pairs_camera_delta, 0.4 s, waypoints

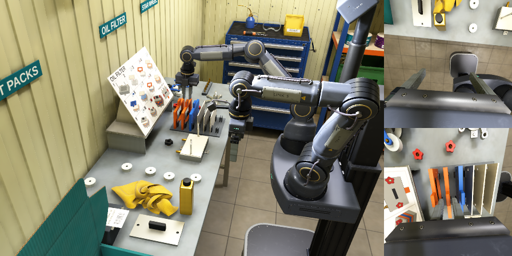R -25 -162 1669, -2 85 53, 97 15 -20, 21. L 144 62 1073, -1 84 54, 24 -52 82, 110. Base. Camera 918, 2 -84 -54

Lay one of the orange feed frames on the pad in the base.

R: position x=-1 y=+32 z=+18 rotation rx=+0.4 ry=+0.1 rz=-0.2 | L: position x=+0 y=+0 z=+0 | base forward=+0 left=+0 turn_left=+0.0
